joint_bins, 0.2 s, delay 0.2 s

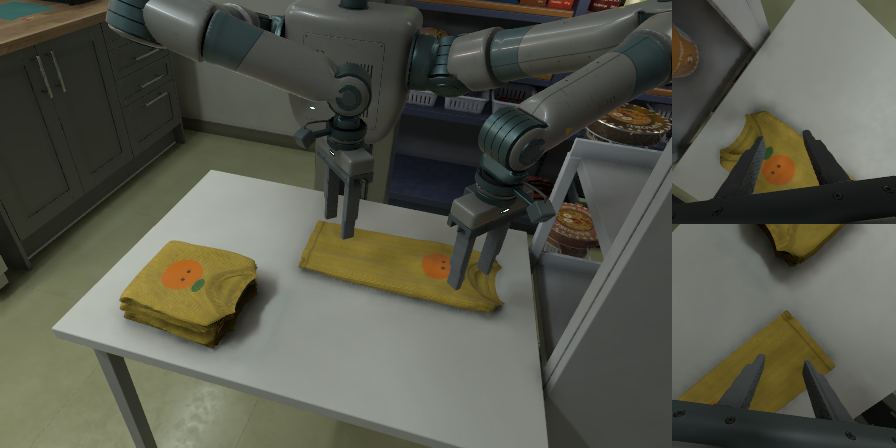R joints 111 3 -103 110 -76 73 -30, 450 97 88, 4 0 -100, -74 -68 -3, 60. L joints -46 128 39 117 109 -69 97, 512 350 87, -4 0 -100, 74 -67 -3, 60. Torso joints 599. Base. Camera 1128 258 612, -77 -19 -60, -28 96 5

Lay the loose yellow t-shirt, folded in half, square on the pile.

127 120 132 129 126 130 111 120 125 133 132 130 129 129 107 120 128 128 128 128
